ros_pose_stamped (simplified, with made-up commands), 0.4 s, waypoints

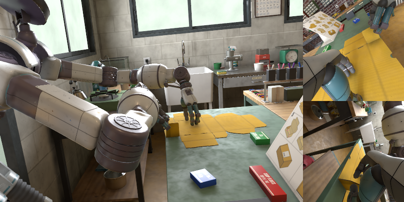R 669 33 872, 61 -10 -79, 18 98 1, 9, tips 24 38 133, 26 79 135, 8 54 93. L 820 179 843, 1 0 -100, -8 100 0, 67, tips 21 -14 153, 30 -102 154, 6 -101 154. Base. Camera 388 -1119 1280, 17 96 -23, 98 -20 -9
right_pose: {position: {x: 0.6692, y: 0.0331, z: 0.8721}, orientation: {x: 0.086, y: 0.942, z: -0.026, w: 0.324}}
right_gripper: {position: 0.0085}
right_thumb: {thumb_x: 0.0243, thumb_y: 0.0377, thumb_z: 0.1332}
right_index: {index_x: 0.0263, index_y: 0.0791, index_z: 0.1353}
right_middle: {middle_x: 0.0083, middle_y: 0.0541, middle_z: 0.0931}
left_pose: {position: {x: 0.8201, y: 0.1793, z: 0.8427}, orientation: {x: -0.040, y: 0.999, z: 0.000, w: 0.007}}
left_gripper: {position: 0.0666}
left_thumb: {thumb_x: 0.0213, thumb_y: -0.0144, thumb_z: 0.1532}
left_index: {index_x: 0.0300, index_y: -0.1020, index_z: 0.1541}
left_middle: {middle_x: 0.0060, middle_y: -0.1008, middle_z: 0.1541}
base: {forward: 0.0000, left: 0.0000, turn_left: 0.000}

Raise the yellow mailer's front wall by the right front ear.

right_pose: {position: {x: 0.6755, y: 0.0349, z: 0.8666}, orientation: {x: 0.086, y: 0.942, z: -0.026, w: 0.322}}
right_gripper: {position: 0.0083}
right_thumb: {thumb_x: 0.0239, thumb_y: 0.0370, thumb_z: 0.1336}
right_index: {index_x: 0.0255, index_y: 0.0788, index_z: 0.1354}
right_middle: {middle_x: 0.0083, middle_y: 0.0542, middle_z: 0.0934}
left_pose: {position: {x: 0.8205, y: 0.1792, z: 0.8169}, orientation: {x: -0.037, y: 0.999, z: -0.010, w: 0.006}}
left_gripper: {position: 0.0514}
left_thumb: {thumb_x: 0.0213, thumb_y: -0.0293, thumb_z: 0.1523}
left_index: {index_x: 0.0300, index_y: -0.0945, index_z: 0.1551}
left_middle: {middle_x: 0.0051, middle_y: -0.1018, middle_z: 0.1551}
base: {forward: 0.0001, left: -0.0003, turn_left: 0.000}
